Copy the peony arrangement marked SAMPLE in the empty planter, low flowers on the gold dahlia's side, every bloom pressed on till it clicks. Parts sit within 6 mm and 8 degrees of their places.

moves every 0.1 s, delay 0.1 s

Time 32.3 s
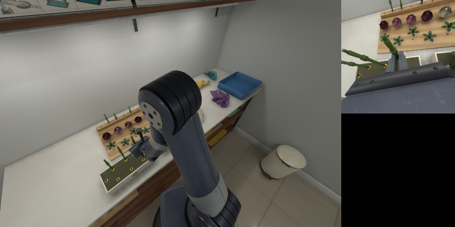C546 R444653342442564550566500575008e497534296

R501499500
hold
R501502500
R501507500
R501510501
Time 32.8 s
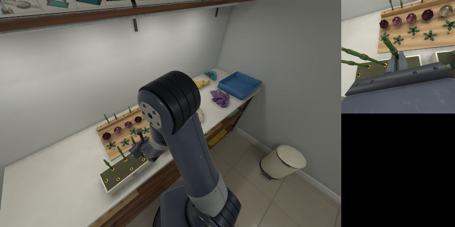C546 R444654342442565550566500575008e497535297

R501511501
R501511500
R501512499
R501513499
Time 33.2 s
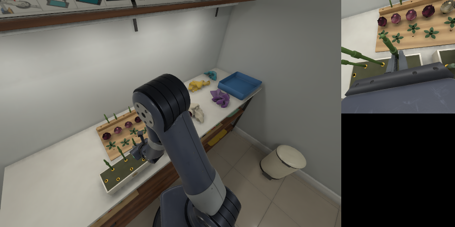C546 R444659342442564550566500575008e493538300

R501514500
R501511500
R501505500
hold
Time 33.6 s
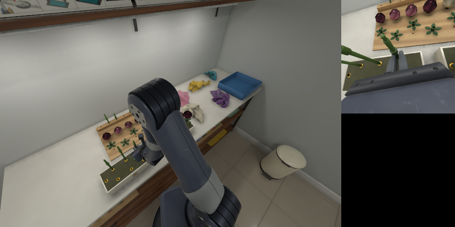C546 R444665342442565550566500575008e488543304

hold
R501499499500501500519
hold
hold
hold
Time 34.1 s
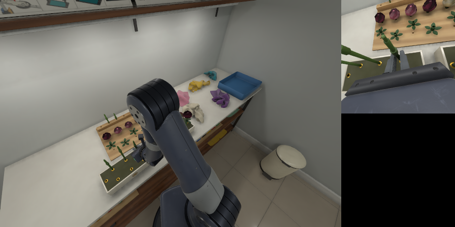C546 R444665342443565550566500575017e488543304

hold
R501499500
R502498499
R509492493
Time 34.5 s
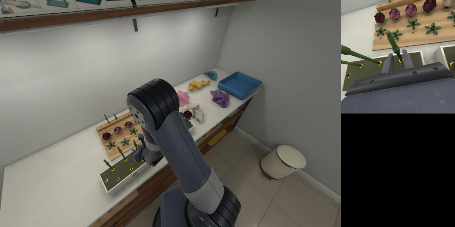C546 R444665342443565550566500575027e488543304

R517485487
R521480488
R521477495500502500500
R521471510500506500500
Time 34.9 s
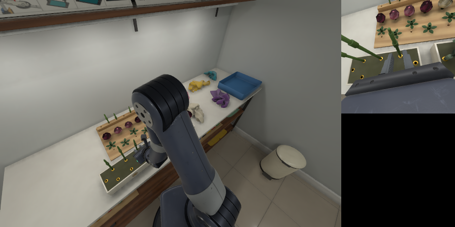C546 R450659338443565551566500575027e494538300

R520465524501509500500
R520462532500509500500
R518461534500509500500
R512463536500509500500
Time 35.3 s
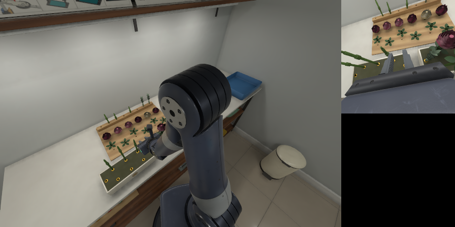C546 R458645347448564557574500567027e509528291

R504468539500508500500
R497485545500506500500
R491503550501505500500
R489515552501504500500
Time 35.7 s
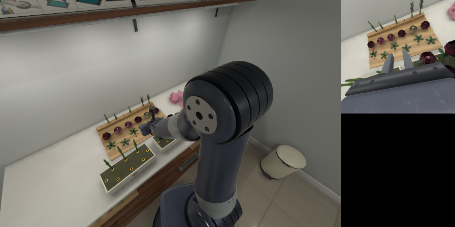C546 R460632364455564562581500559027e516526288

R489518551500504500500
R489519550500504500500
R489519549501503500500
R489520549501503500500
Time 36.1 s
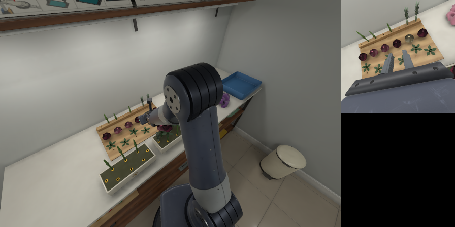C546 R455639384459565564584500554027e507534305

R489521549500503500500
R489522549501503501500
R489523547501503501500
R489525546500502500500
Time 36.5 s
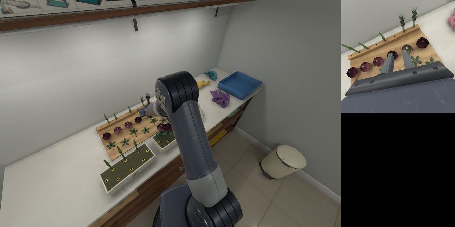C546 R450648405462565566586500550027e500547320

R489526545499502499500
R490527544500502500500
R490526541
R492522533501501500500
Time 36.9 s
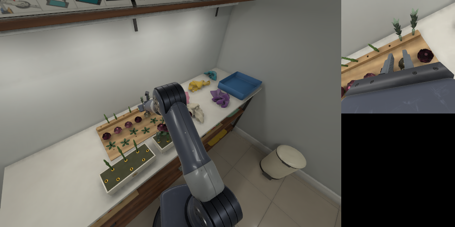C546 R444661428464565567588500547027e496565333

R494515524
R497508512501501501500
R500502503
hold
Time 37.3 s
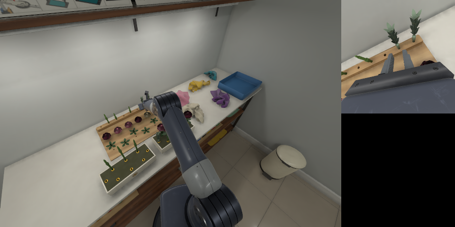C546 R442668439465565568589500546027e494578340

R501499499
R500501501
R496505509
R492510517
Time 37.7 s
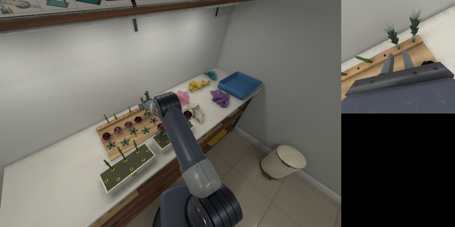C546 R441668440465564568589500546027e493578340

R491512519
R493509516
R494507513
R495506511
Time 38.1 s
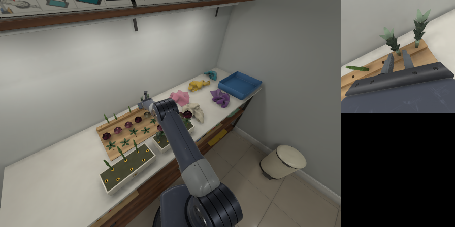C546 R438673447465565568589500546027e492590343

R497503507
hold
hold
R501499499501500500473
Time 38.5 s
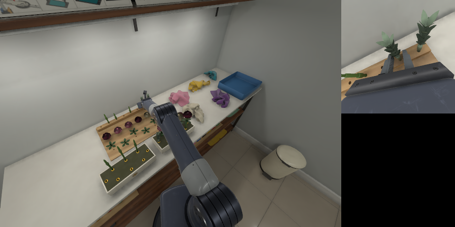C546 R436675450465565568589500546027e491596344

hold
hold
hold
R501497499
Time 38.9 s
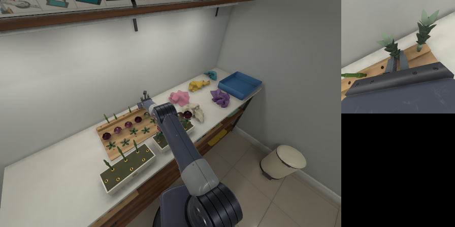C546 R436675450465564568589500546011e491596344

R501488499
R501479499
R501475499
R500475498
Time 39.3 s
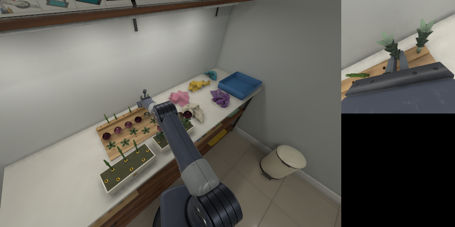C546 R436671450465564568589500546011e491593344

R498477490500499500500
R495481478499498500500
R491481466500496500500
R488481456500495500500
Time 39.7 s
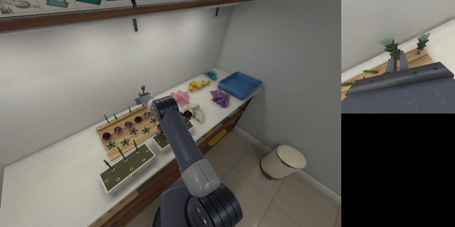C546 R435661446464564568588500547011e492582341

R487481452500495500500
R486482451500495500500
R486482450499494500500
R486481451499494500500
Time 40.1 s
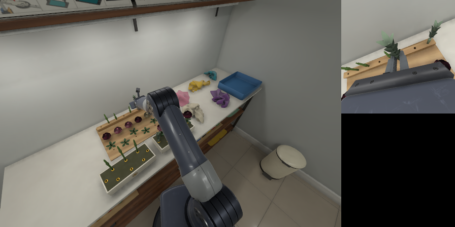C546 R429653426459564565584500554011e490565330

R486481451500494500500
R486481451500493500500
R486482451500493500500
R485481449500493500500
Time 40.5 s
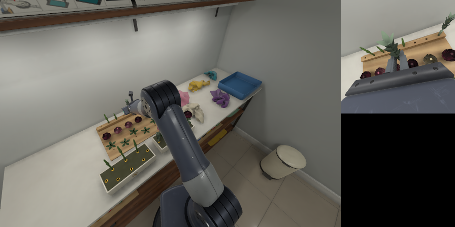C546 R423646405453564561579500561011e490552319

R486481450499493500500
R486482450499492500500
R485483450500492500500
R485484450500492500500
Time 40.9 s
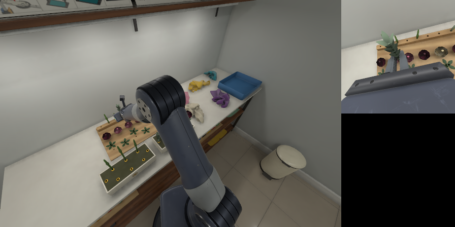C546 R416638384447564555572500570011e492542307

R485487449499491499500
R485490448499491499500
R484494449501491502500
R484497449502490504500
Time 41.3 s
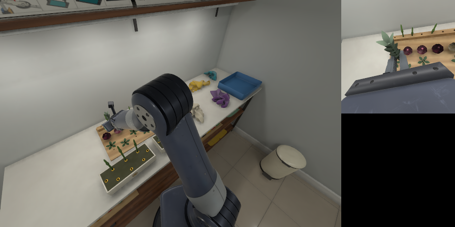C546 R411633364441565548563500577011e494536296

R485502448501490502500
R485505446500490500500
R488507447499490499500
R492508446499490498500
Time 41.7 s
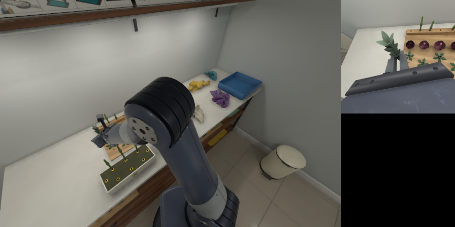C546 R403633339433563539550500587011e493533288

R499508445499490499500
R506509447500491500500
R513517453500492500500
R517526460499493500500
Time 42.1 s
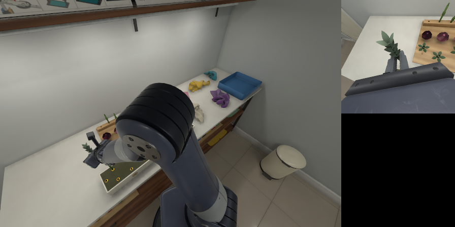C546 R402637316429564529537500593011e493532281

R516535469499494500500
R512541479500496500500
R508537487500497500500
R506528491
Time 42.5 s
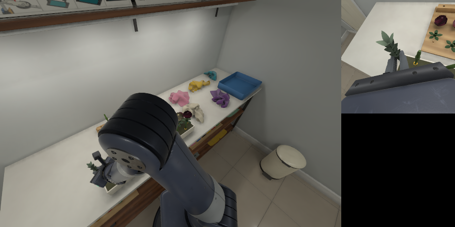C546 R408652303427564522529500596011e485536280

R504514495
hold
hold
hold
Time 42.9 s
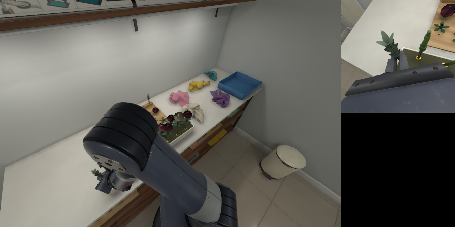C546 R410659300426564521528500596011e478541281

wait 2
R500500501
hold
R501500501
hold
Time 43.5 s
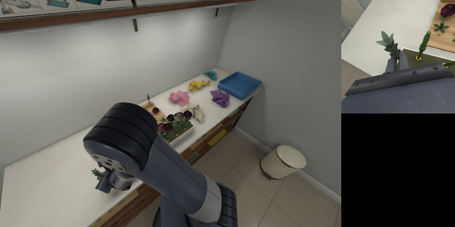C546 R410660300426564521528500596011e478541281

hold
R501504500
R501509499
R501510499
R501510500
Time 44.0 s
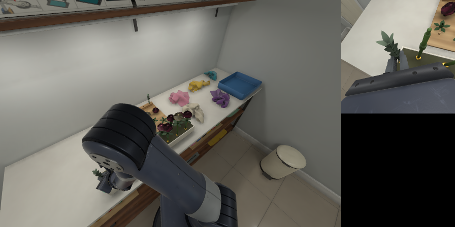C546 R410662300426564521528500596011e476542281

R501511500
R501513500
R501514500
R501514500
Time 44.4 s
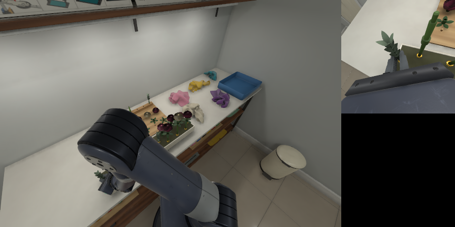C546 R410667300427564521528500596011e472547283

R501508500
R501502500
hold
hold
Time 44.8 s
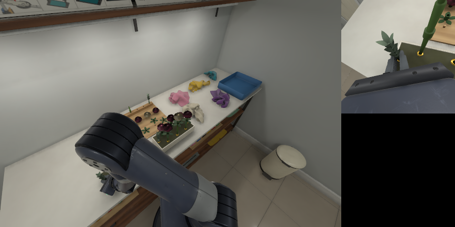C546 R410671300426564521528500596011e469550284

R501499500500500500515
hold
hold
hold
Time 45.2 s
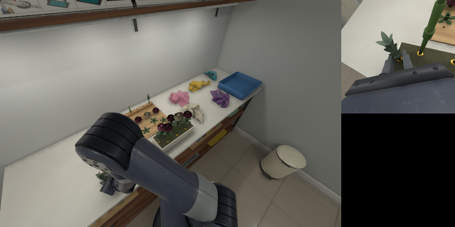C546 R410671300427564521528500596026e469550284

R503499499
R513496496
R523491494
R525485496
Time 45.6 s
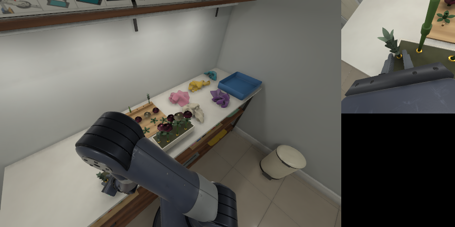C546 R414670299427564521528500596026e470549283

R522480500500501500500
R515469509500503500500
R509458517500505500500
R506453521500506500500
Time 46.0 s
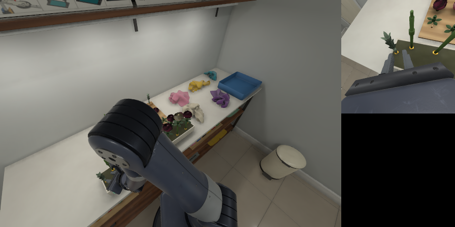C546 R421658301427564524531500595026e480540282

R505452521500505500500
R505451523500506500500
R505452526500507500500
R506459532500508500500
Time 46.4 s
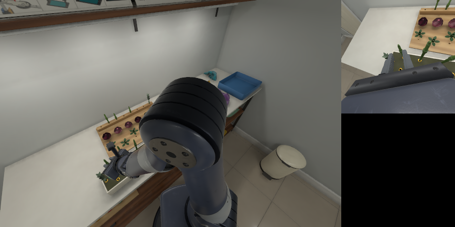C546 R423637311430564530539500592026e502527278

R509467539500509500500
R511479547500511500500
R512491552501512500500
R513504554501512500500
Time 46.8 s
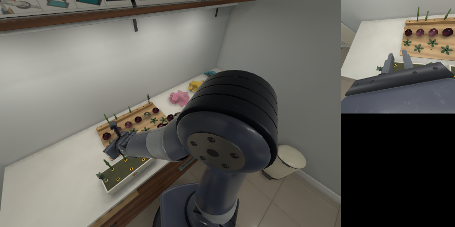C546 R427625329435565540552500585026e514524276

R513513553500511500500
R513518553500511500500
R513519552501510500500
R514519553501510500500
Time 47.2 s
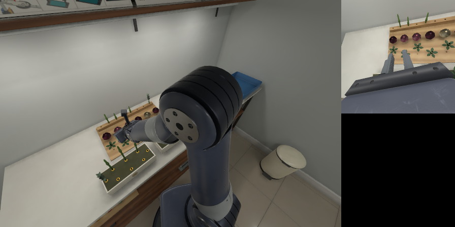C546 R431630351442565550565500576026e508527285

R514519552500510501500
R513519550500509501500
R513519550501509500500
R513519551501508500500
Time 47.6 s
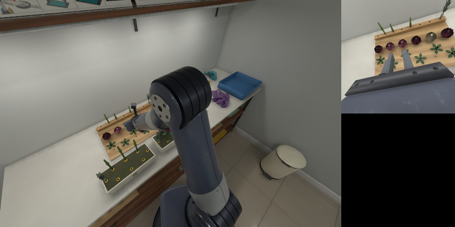C546 R436639374449564557575500566026e502533299

R512519550500508500500
R512519549500507500500
R512519549501507500500
R513519549501507500500
